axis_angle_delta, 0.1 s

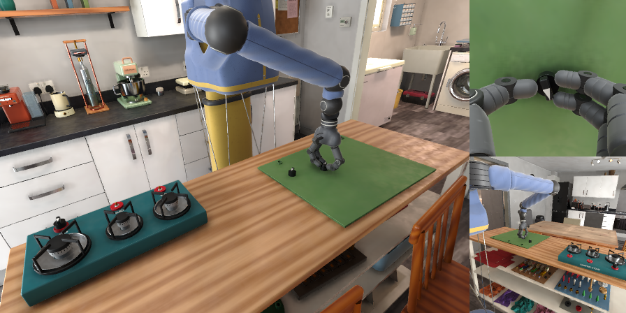R 688 -50 24, 0 0 -100, -100 0 0, 20, tips 0 -24 158, 15 18 160, -15 18 160. Base. Camera 1282 -838 584, -76 46 -47, 55 83 -7

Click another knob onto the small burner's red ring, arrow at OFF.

position: 0.0 0.0 0.0; gripper: 0.5; thumb: 0.0 0.4 -0.1; index: 0.0 -0.1 -0.1; middle: 0.0 -0.3 -0.1
base: 0.0 0.0 0.0
